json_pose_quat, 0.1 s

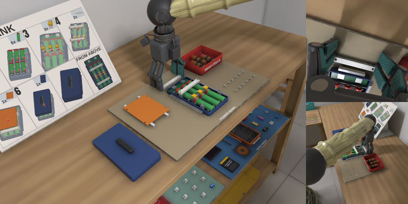R 800 239 20, 0 0 -100, 35 -94 0, 86. Camera 103 533 556, 73 -24 -64, -39 -92 -9
{"arm": {"position": [0.800, 0.239, 0.020], "rotation": [0.001, 0.984, 0.179, -0.001], "gripper": 0.086}}

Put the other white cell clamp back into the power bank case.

{"arm": {"position": [0.796, 0.238, 0.035], "rotation": [0.002, 0.984, 0.178, 0.000], "gripper": 0.082}}
